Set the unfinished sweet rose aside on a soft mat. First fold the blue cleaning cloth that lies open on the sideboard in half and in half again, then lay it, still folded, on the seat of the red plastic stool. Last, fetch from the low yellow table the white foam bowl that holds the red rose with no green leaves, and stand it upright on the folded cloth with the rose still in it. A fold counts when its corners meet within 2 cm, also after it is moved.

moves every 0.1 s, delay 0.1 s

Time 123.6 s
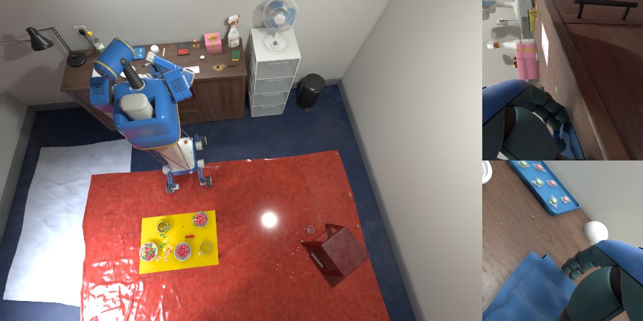C570 R316861601500600499466501594096t515490624i521603625m504603625e399819541 L321863580475569568409507459052t515487625i521420625m504420625e261841475

hold
hold
R500498499502500500500t500511501i500488501m500490500
R500498500503500501500t500513501i500486501m500488500
R500499502i500489500m500489500
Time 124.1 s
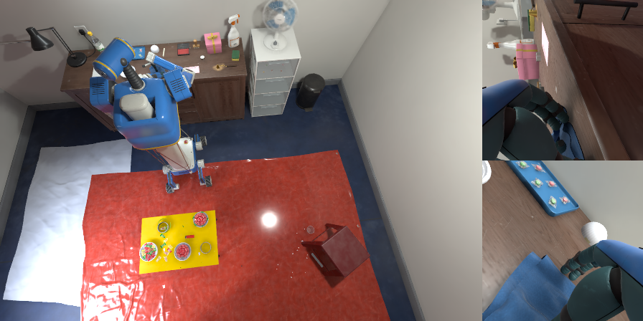C570 R316861601500600500466500594087t515495624i521595626m504598626e399819541 L321863580475569568409507459052t515487625i521420625m504420625e261841475

R500499503t500506500i500491499m500488500
R499499505i500491499m500488500
R498500506t500502498i500496500m500495500 Lt503500499
R497499507t500507499i500496500m500496500
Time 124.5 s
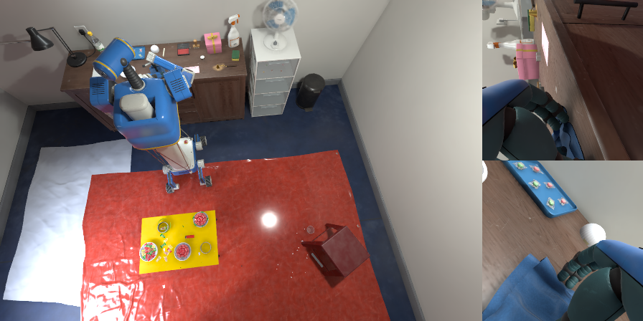C570 R315861603500600501466499594064t515504625i521583625m504583626e399819541 L321863580475569568409507459052t515487625i521420625m504420625e261841475

R497499506t500499500i500499500m500499500
R498499506t500512500i500488499m500493499
R498499506t501527496i499479496m500487497
R498499507t502538492i499475494m500485496 Lt503500501
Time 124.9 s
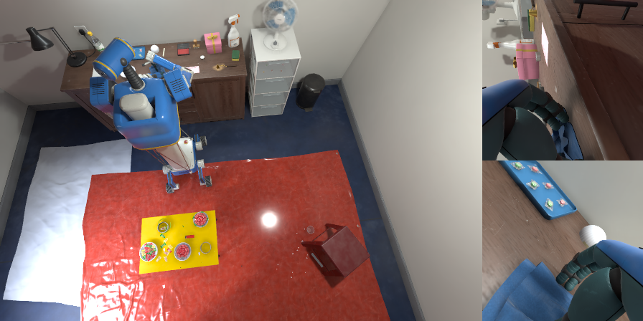C570 R314862606500600501466499594049t515512625i521575625m504578625e397818542 L321864581475569568409508459052t515487623i521420625m504420625e261841475

R498499506i500480495m500485497
R498499506t501510497i500491499m500490499
R498499506t499494502i500499502m500494501
R498499506t499492503i500501502m500497502
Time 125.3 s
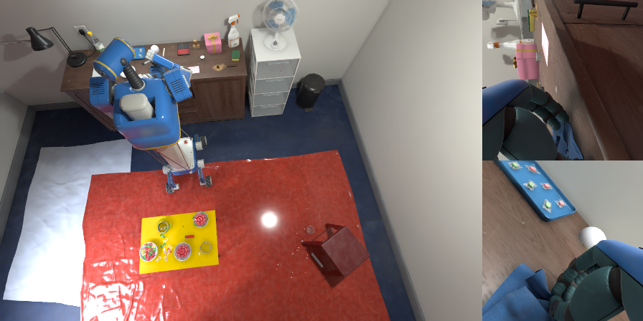C570 R313862609500600501466499594002t517540619i521555621m504561622e395817543 L321863580475569568409507459052t515487624i521420625m504420625e261841475

R498499506t499492503i500502502
R498499506t499494502i500501502m500498501
R499499506t500496502m500498501
R498498506t500497501
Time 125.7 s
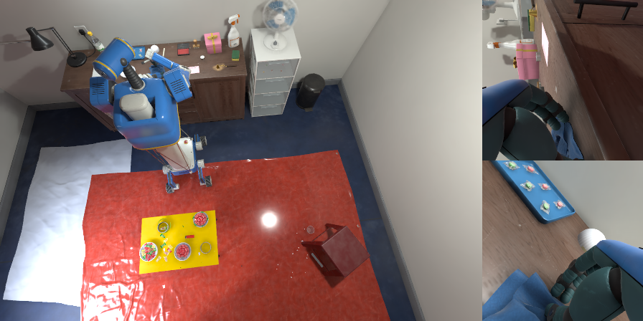C570 R312862612500600501466499594011t515531623i520556624m504558624e392815544 L321863580475569568409507459052t515487624i521420625m504420625e261841475

R498499506t500489501i501518501m500516501 Lt504501501
R498499507t500483501i501524501m500523501
R499499505
hold
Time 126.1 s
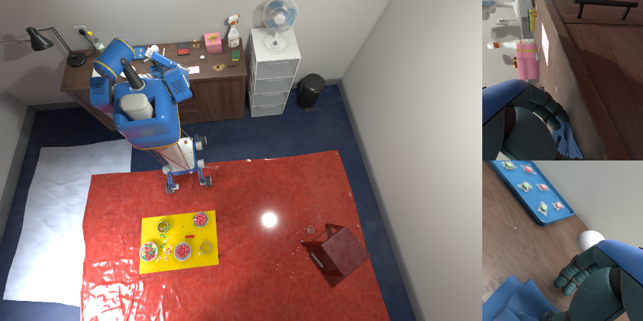C570 R311862614500600501466499594042t515518624i521575625m504575626e390813544 L321863580475569568409507459052t515487625i521420625m504420625e261841475

hold
L501499500500500500500t503501500
hold
hold
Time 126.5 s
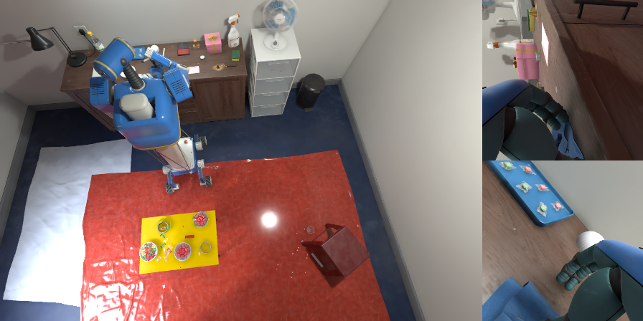C570 R311862614499600501466499594052t515513624i521580625m504581626e390813544 L321863581475569568409507459052t516487625i521420625m504420625e261841475

L500499499t502500499
hold
hold
R501498498 L501499499
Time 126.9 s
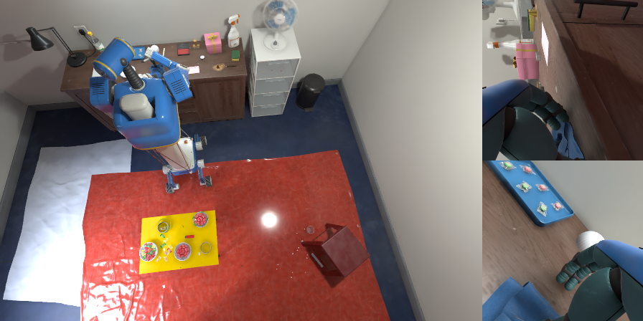C570 R311862614499600501466499594052t515513624i521580625m504581626e390813544 L321863581475569568409507459052t516487624i521420625m504420625e260840475

R502498496
R503498494
R503499494
R503498494 Lt501500500
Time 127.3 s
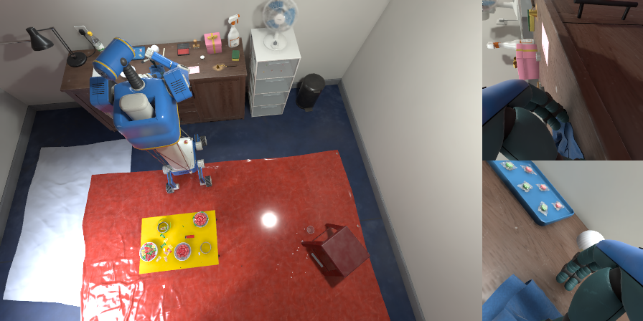C570 R311862613499600501466499594052t515513624i521580625m504581626e391814544 L321863581475569568409507459052t516487624i521420625m504420625e260840475

R503498493
R503499493 Lt501500501
R502499494
Lt500500501
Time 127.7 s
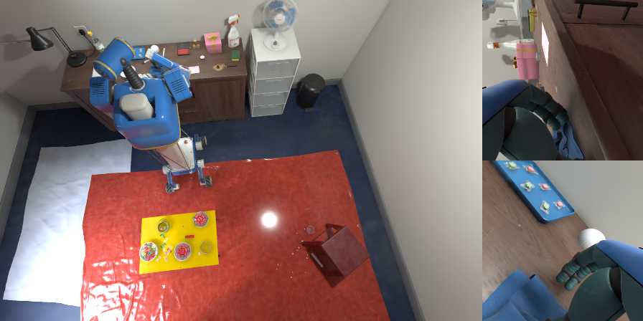C570 R312862611499600501466499594052t515513624i521580625m504581626e393815543 L321863580475569568409507459052t516487624i521420625m504420625e260840475

hold
hold
R502498497502500500500
R503497495503500501500
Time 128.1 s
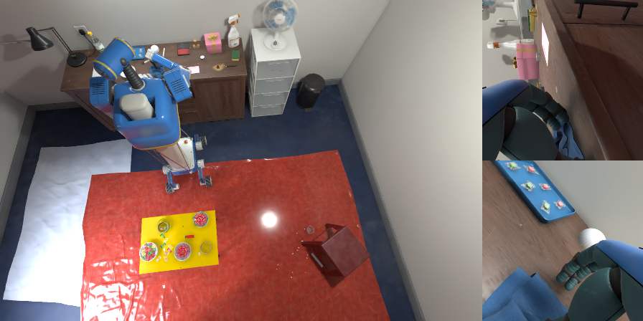C570 R312862610499600501466498594052t515513624i521580625m504581626e393816543 L321863580475569568409507459052t515487625i521420625m504420625e261841475

R503498493
R503498493 Lt500500499
R503498492
R503498492
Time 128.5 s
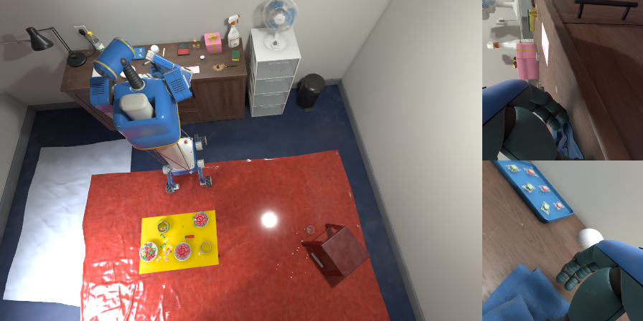C570 R313861608499600504466496594052t515513624i521580625m504581626e396818542 L321863580475569568409507459052t515487625i521420625m504420625e261841475

R503499492
R503499493
hold
R501498498
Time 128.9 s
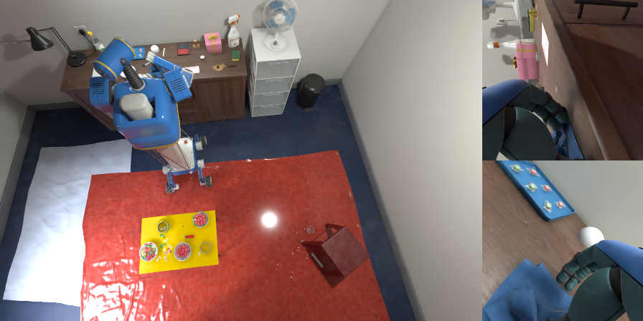C570 R314861605499600504466496594052t515513624i521580625m504581626e398819541 L321863580475569568409507459052t515487624i521420625m504420625e261841475

hold
hold
R500496501t500495500i500506500m500505500
R500493503499500500500t500483500i500518500m500517500
R499490505498500499500t500478500i500523500m500523500
